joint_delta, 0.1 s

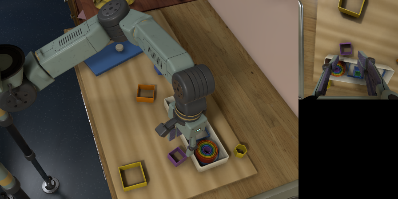R joints -11 109 77 92 70 102 82, 629 -314 988, 0 0 -100, -24 97 0, 53. Torso joints 605. Base. Camera 402 -672 1727, 21 56 -80, 94 -34 1

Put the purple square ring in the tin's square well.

R513503507513496489444500 B500500500
